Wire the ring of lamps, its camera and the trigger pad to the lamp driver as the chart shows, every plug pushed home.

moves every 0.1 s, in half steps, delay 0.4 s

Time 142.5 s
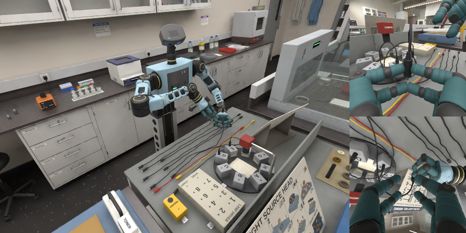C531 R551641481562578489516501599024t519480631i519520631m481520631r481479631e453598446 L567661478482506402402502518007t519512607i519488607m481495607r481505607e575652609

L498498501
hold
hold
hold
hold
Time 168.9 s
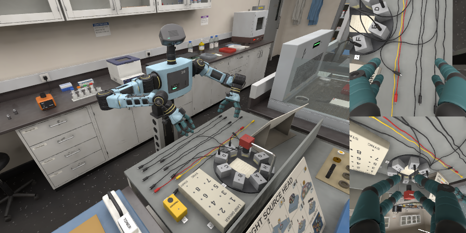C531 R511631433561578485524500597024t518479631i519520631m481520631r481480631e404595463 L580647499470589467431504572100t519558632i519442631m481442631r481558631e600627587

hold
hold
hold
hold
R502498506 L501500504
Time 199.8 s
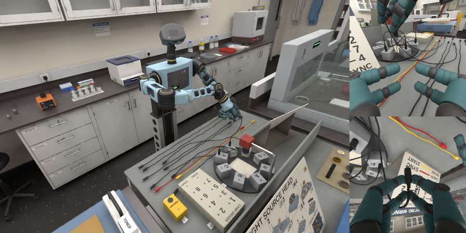C531 R589643474559578480539494592007t518489630i519513631m481504632r481494632e487595457 L584662507476525406404508526022t519519609i519481609m481481609r481519610e580634632

R502498482497508499500 L518486528537514479500i500500501
Rt500524487i500463475m500462469r500537471 L516486528537516477500
Rt500518491i500471483m500468478r500530480 L518486530537514477500
Rt500512495i500479490m500476486r500522487 L520484529535514480500
R498500501i500480490m500477487r500521488 L520484527535514480500
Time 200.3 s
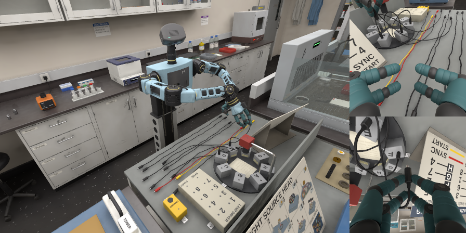C531 R596643458550578464559500581006t519490630i519512631m481504632r481495631e494594461 L588661513473552419409513539022t519519609i519481609m481481609r481519610e591616631

Rt500512495 L519484525537514479500
L517484524537514479500
L517484524537514479500
L515482525537516479500
L515482525537516479500
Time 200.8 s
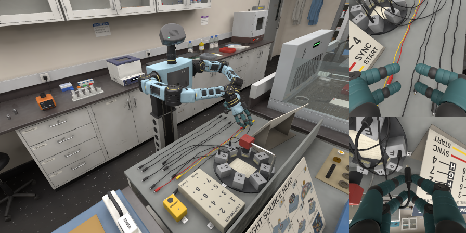C531 R596643458551578463559500580007t518489630i519513631m481504632r481494632e494594461 L593658520476577441416515553022t519519609i519481609m481481609r481519610e595611628

L516482522537516479500
L516482522537516479500
L514482523537516479500
L513482521537514477500e517498439
L510484518532512481500e516490452
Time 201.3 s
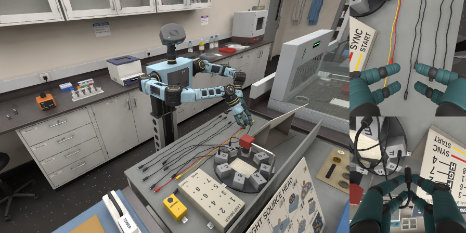C531 R596643458551578463559500580007t518489630i519513631m481504632r481494632e494594461 L598655526485593468425510565022t519519609i519481609m481481609r481519610e599617619

L503490509520508489500e511492469
L499496504
hold
hold
hold
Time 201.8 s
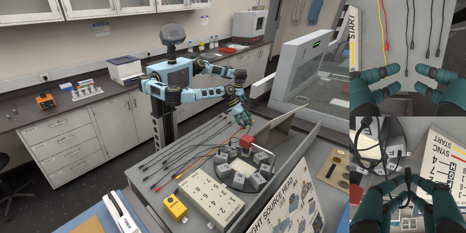C531 R596643458551578463559500580007t518489630i519513631m481504632r481494632e494594461 L603651532498600496433502575022t519519609i519481609m481481609r481519610e602617608

hold
hold
R497498499 L496500499
hold
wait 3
R496500499
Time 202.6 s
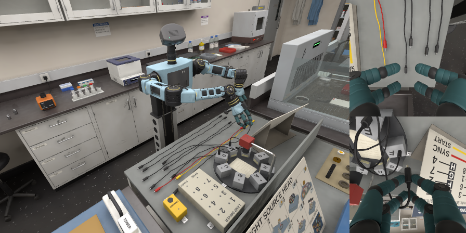C531 R596643458551578463559500580007t518489630i519513631m481504632r481494632e494594461 L603651532500600500435500576022t519519609i519481609m481481609r481519610e603617606

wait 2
R495498497500502500500 B500500501
R492498496 B500500502
R489498493 B500501503
R487498492500502500500 B500501505
R486498490 B500501506
R483498487500504500500 B499501506
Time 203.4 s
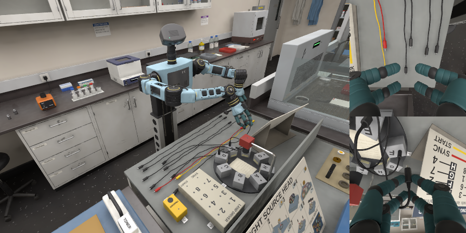C531 R596643457551578463560500580007t518489630i519513631m481504632r481494632e494595461 L603651532500600500435500576022t519519609i519481609m481481609r481519610e603617606

R480498484 B499502507
R477498482500504500500 B500502509
R477498481500504500500 B500502510
R477500476500506500500 B499502510
R474500473500506500500 B499502511
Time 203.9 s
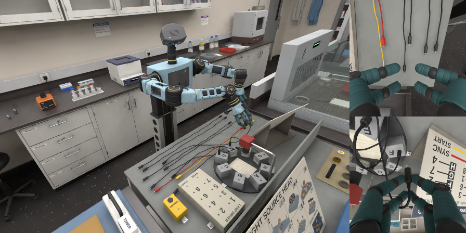C531 R597643458551578463560500580007t518489630i519513631m481504632r481494632e494594461 L604651535500600500433500575022t519519609i519481609m481481609r481519610e602617609

R470498474500506500500 B500502512
R467498471500506500500 B500503513
R466498469500506500500 B499503514
R466498467500508500500e471494482 B499503515
R463498466500508500500e473490484 B499503516
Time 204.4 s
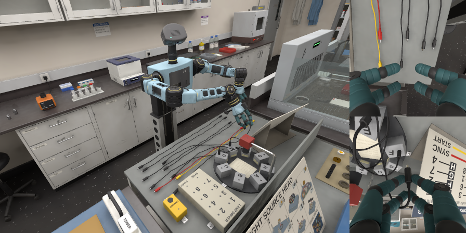C531 R597643458551578463559500580007t518489630i519513631m481504632r481494632e495595459 L605651541500600500431500572022t519519609i519481609m481481609r481519610e601617614

R460500463500508500500e471492482 B499503517
R459500461500508500500e468500481 B499503518
R457498460500510500500 B499504518
R456498458500510500500 B499504519
R456498458500510500500 B499504520
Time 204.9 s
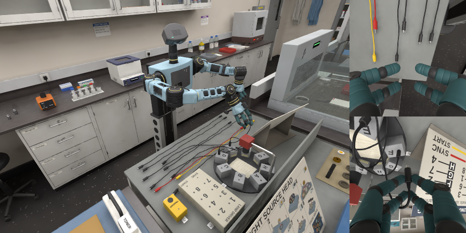C531 R597643458551578463559500581007t518489630i519513631m481504632r481494632e496594456 L608651549500600500427500568022t519519609i519481609m481481609r481519610e600617622

R454498457501510502500 B499504520
R451500455501510502500 B499504521
R450500453500510500500 B499504522
R450500452500510500500 B499504522
R449498450498512501500e456494481 B499505522
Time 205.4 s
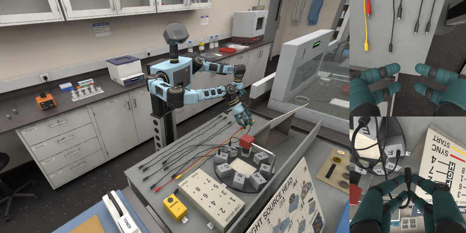C531 R597643458551577463559500581007t518489630i519513631m481504632r481494632e496593454 L610651559500600500422500563022t519519609i519481609m481481609r481519610e596617632

R449498450498512501500 B499505523
R447498450500512500500 B499504523
R447500448501512502500 B499504523
R443500445501512502500 B499505524
R446500446500512500500 B499505524
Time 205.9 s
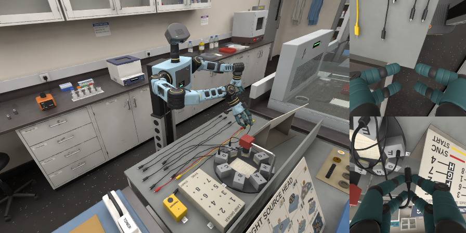C531 R597643458551578463559500581007t518489630i519513631m481504632r481494632e497594452 L611651572500600500417500556022t519519609i519481609m481481609r481519610e592617643

R447500448500512500500 B499505524
R444500447500512500500 B499505525
R443498445500512500500 B499505525
R443498445500512500500e452496489 L498500501502500499500 B499505525
R443498445500512500500 B498505525
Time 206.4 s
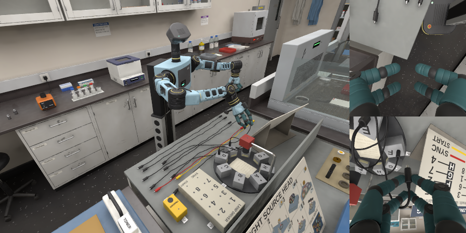C531 R597643458551578463559500581007t518489630i519513631m481504632r481494632e498594451 L611651587500600500412500547022t519519609i519481609m481481609r481519610e585617657

R444500447501512502500 B498505525
R444498447498512501500 B499505524
R446498446498512501500 L498498501 B499504524
R448500446500514500500 B499504524
R446500446500514500500 B499505524
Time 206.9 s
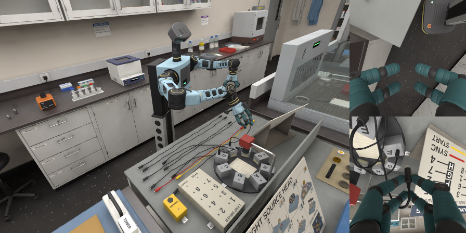C531 R597643459551578463559500581007t518489630i519513631m481504632r481494632e498594451 L611651602500600500408500539022t519519609i519481609m481481609r481519610e577617669

R444498447500512500500 B499505524
R447498448501512502500 B499505524
R447498450501512502500 B499505524
R449500450500512500500 B499505523
R450500452498510501500 B498504522
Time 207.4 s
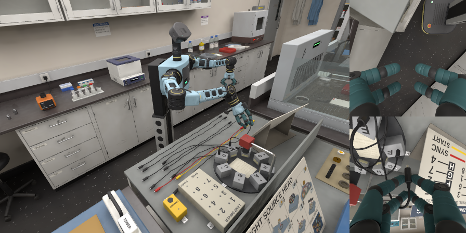C531 R597643458551577463559500581007t518489630i519513631m481504632r481494632e498595451 L608651614500600500405500531022t519519609i519481609m481481609r481519610e570617677

R450500452498510501500 B498504522
R450498452500510500500 B499504522
R452498453500512500500 B499504521
R456498456500510500500 B499504520
R456498458500510500500 B499504520
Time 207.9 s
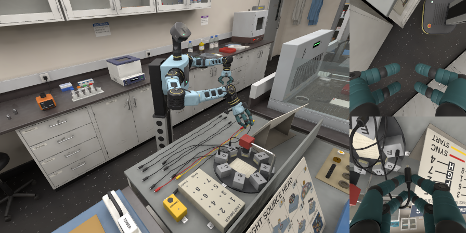C531 R598643459551578463559500581007t518489630i519513631m481504632r481494632e497596454 L605651628500600500402500522022t519519609i519481609m481481609r481519610e562617687

R456498458500510500500 B499504519
R457500460500510500500 B499504518
R459500461498510501500 B500503517
R463498464498508501500 B500503517
R464500463500508500500 B499503516
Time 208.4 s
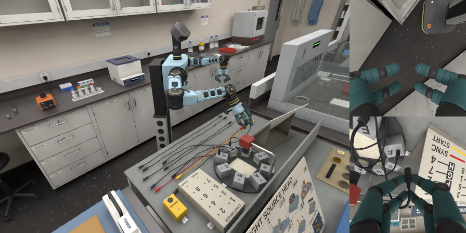C531 R598643458551578463559500581007t518489630i519513631m481504632r481494632e496596456 L601651639500600500401500514022t519519609i519481609m481481609r481519610e553617695

R466498467500508500500 B499503515
R464498470500508500500 B499503514
R467498471500506500500e472504505 B499503514
R472498474500506500500e474506505 B499502513
R475498475500506500500e477508506 B500502512
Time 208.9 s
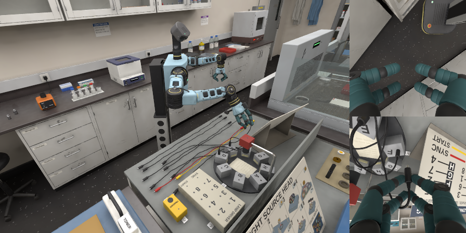C531 R598643458551578463559500581007t518489630i519513631m481504632r481494632e495597459 L597651648500600500400500507022t519519609i519481609m481481609r481519610e545617701

R475500477500506500500 B500502510
R478500478498506501500 B500502509
R479500482 B499502509
R480498484500504500500 B499502508
R481498487 B500501507
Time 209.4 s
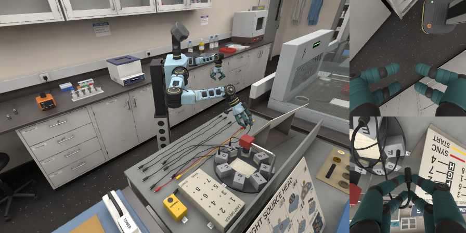C531 R597643458551578463559500581007t518489630i519513631m481504632r481494632e494598462 L593651655500600500400500502022t519519609i519481609m481481609r481519610e539618705

R485498488500504500500 B500501505
R490500489 B500501504
R491498492 B500501503
R492498496 B500500503
R493498498
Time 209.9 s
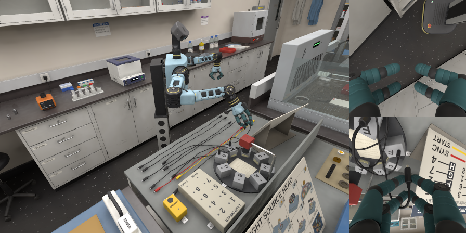C531 R597643458551577463559500581007t518489630i519513631m481504632r481494632e494598464 L591651660500600500400500499022t519519609i519481609m481481609r481519610e535617707

hold
hold
hold
hold
hold
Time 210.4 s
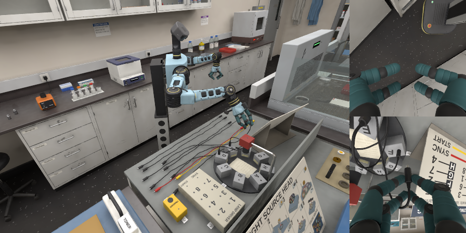C531 R597643458551578463559500581007t518489630i519513631m481504632r481494632e494598464 L590651661500600500400500498022t519519609i519481609m481481609r481519610e534617708

R510498461500512500500
R521498419500522500500
R531502392500530500500
R533506385500532500500t500515493i500476488m500473483r500525485
R533510385499532498500t500518492i500472485m500470480r500529482
R532510388497532499500t500520490i500469482m500466476r500532478
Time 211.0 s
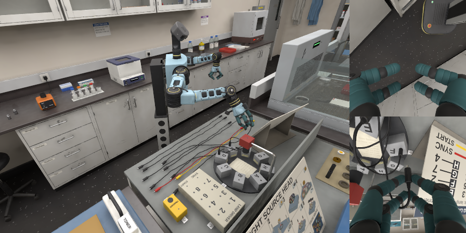C531 R599643451548578460564500577007t518489630i519513631m481504632r481494632e496598464 L590651661500600500400500498022t519519609i519481609m481481609r481519610e534617708

R530512389497532499500t500522488i500466478m500463472r500535474
R529518391497532499500t500524486i500463474m500461468r500537470
R528534396497530499500t500525485i500461473m500460466r500539469
R525544407497528499500r500539468
R516534440497518499500
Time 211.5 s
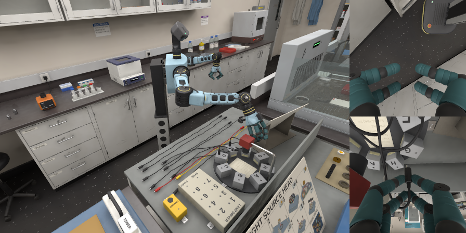C531 R606645427538578451579500561007t518490630i519513631m481504632r481494632e507597463 L590651661500600500400500498022t519519609i519481609m481481609r481519610e534617708

R506514473
R498500494
Rt500523487i500464476m500462470r500536472
Rt500517491i500471483m500469478r500529480
Rt500512495i500479490m500477486r500521488
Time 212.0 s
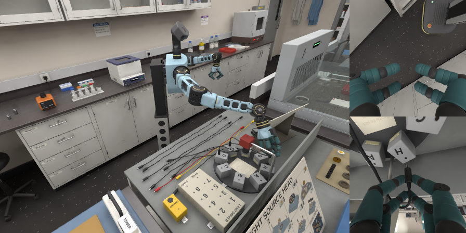C531 R612653407528578444590500544006t518490630i519513631m481504632r481495631e526598466 L591651661500600501400500498022t519519609i519481609m481481609r481519610e534617708

Rt500511495i500480490
R499498504
R500498506m500477487
hold
hold
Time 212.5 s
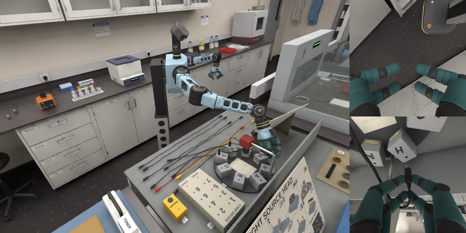C531 R612653407528578443590500544007t518490630i519513631m481504632r481494632e526598466 L590651661500600500400500498022t519519609i519481609m481481609r481519610e534617708

hold
hold
hold
hold
hold
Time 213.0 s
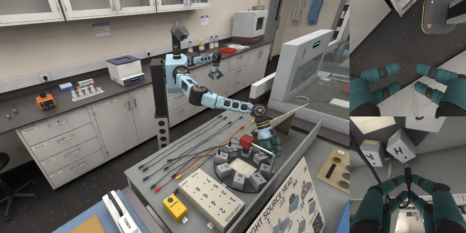C531 R612653408528578443590500544007t518489630i519513631m481504632r481494632e526598466 L590651661500600500400500498022t519519609i519481609m481481609r481519610e534617708

hold
hold
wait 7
R494516496499500496500
R492532490500500494500
R493542485499500492500
